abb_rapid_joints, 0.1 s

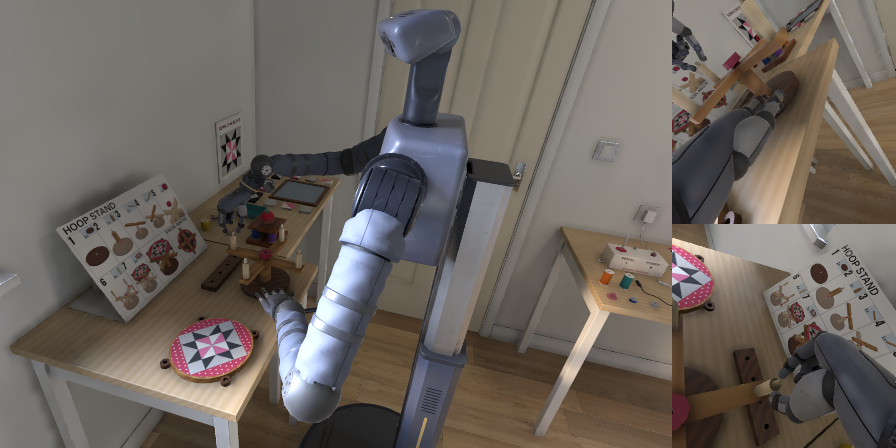R joints 46 41 -57 97 59 -57 0, 560 -136 1018, 0 0 -100, 70 71 0, 9, tips 15 30 124, 15 64 125, 6 44 74, -10 40 66, -22 39 59. L joints 11 38 -68 105 3 -22 25, 338 14 847, 17 -23 -96, -55 79 -29, 23, tips 56 -104 74, 27 -143 98, 4 -141 114, -18 -146 96, -40 -124 84. Torso joints 871. Base. Camera 23 831 1650, 19 -86 -48, -96 -26 8
T_ROB_R: MoveAbsJ [46.4,40.9,-57.0,97.0,58.8,-57.3,0.1], vmax, fine, tool0;
T_ROB_R: g_MoveTo 9.1;
T_ROB_R: Set_thumb [15.1,29.5,124.2];
T_ROB_R: Set_index [15.4,63.8,125.0];
T_ROB_R: Set_middle [6.4,43.5,74.4];
T_ROB_R: Set_ring [-10.0,40.0,66.0];
T_ROB_R: Set_little [-21.5,38.8,59.4];
T_ROB_L: MoveAbsJ [10.7,37.9,-68.5,105.3,3.2,-22.2,24.9], vmax, fine, tool0;
T_ROB_L: g_MoveTo 23.1;
T_ROB_L: Set_thumb [55.8,-103.6,74.0];
T_ROB_L: Set_index [27.5,-142.8,97.7];
T_ROB_L: Set_middle [4.5,-140.7,114.3];
T_ROB_L: Set_ring [-17.7,-146.4,96.1];
T_ROB_L: Set_little [-39.9,-123.7,84.5];
Set_torso [870.6];
Set_base [0.0,0.0,0.0];

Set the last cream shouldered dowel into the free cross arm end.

T_ROB_R: MoveAbsJ [46.4,40.9,-57.0,96.8,58.9,-57.2,-0.2], vmax, fine, tool0;
T_ROB_R: g_MoveTo 8.5;
T_ROB_R: Set_thumb [15.2,29.2,124.2];
T_ROB_R: Set_index [15.2,63.5,124.9];
T_ROB_R: Set_middle [6.4,43.6,74.6];
T_ROB_R: Set_ring [-10.0,39.9,66.1];
T_ROB_R: Set_little [-20.6,38.9,59.8];
T_ROB_L: MoveAbsJ [11.3,42.7,-68.3,114.1,5.4,-27.5,25.3], vmax, fine, tool0;
T_ROB_L: g_MoveTo 23.8;
T_ROB_L: Set_thumb [56.1,-103.5,74.1];
T_ROB_L: Set_index [26.5,-143.2,97.0];
T_ROB_L: Set_middle [4.5,-142.7,112.3];
T_ROB_L: Set_ring [-17.8,-147.9,94.8];
T_ROB_L: Set_little [-40.1,-124.8,83.6];
Set_base [0.1,0.0,0.0];
